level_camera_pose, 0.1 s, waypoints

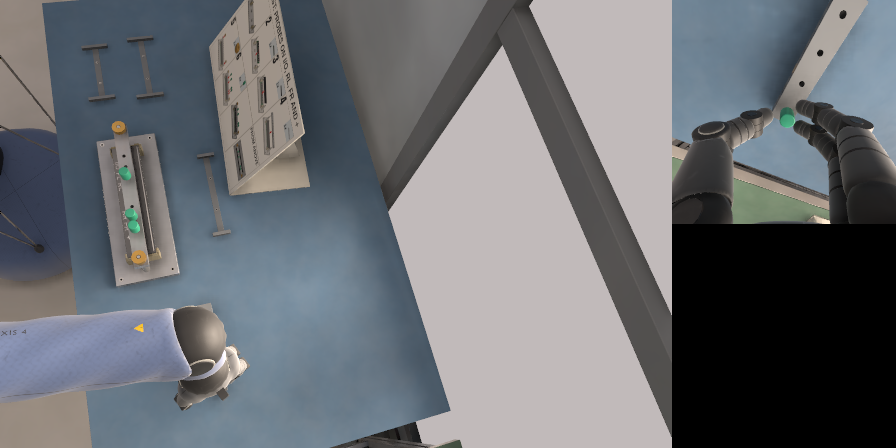R -68 1081 70, 0 100 0, 77 0 64, 28, tips 0 -26 177, 15 25 178, -15 24 178. Base. Camera 2002, 15 93 35, 99 -16 0
R483770267500600500577500564028t500500500i500500500m500500500 B500500500

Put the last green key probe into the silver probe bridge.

R483770267500600500577500564022t500504500i500495500m500495500
